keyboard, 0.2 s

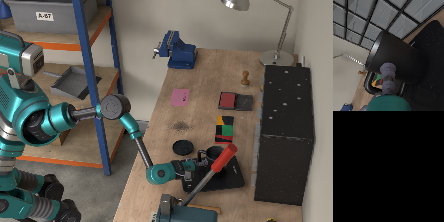R 84 1170 1206, 92 8 38, 21 72 -66, 40. Camera 2134, -3 61 79, 100 5 0

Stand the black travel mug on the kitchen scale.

> a3 r1 s2
